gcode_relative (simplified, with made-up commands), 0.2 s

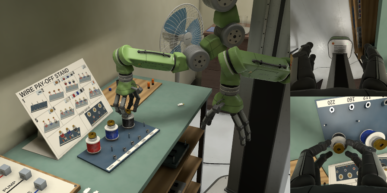R 399 -427 94, 0 -1 -100, 100 3 0, 36, tips 18 -26 146, 18 26 146, -18 26 147, -18 -25 147. L 388 35 171, 0 0 -100, 0 -100 0, 126, tips 18 74 147, 18 -74 147, -18 -74 147, -18 74 147. Base. Camera 1205 430 748, -65 -61 -45, -67 74 -3

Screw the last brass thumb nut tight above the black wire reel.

T1 G91 G1 X-0.8 Y0.0 Z0.1 A0.0 B0.0 C21.5 S35.7
